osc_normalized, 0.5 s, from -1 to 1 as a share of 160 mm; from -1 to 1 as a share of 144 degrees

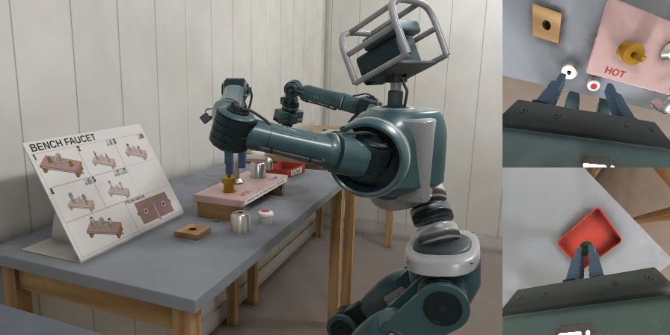R 534 -523 149, 22 -15 -97, -59 -81 -1, 9. L 421 141 165, 0 -1 -100, 4 -100 1, 72. Base. Camera -166 1305 434, 41 -89 -20, -91 -42 0

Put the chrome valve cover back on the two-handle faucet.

[0.000, 0.000, 0.000, 0.000, 0.000, 0.000, 0.99, -0.193, 0.240, -0.435, 0.001, 0.003, -0.022, -0.31, 0.000, 0.000, 0.000]
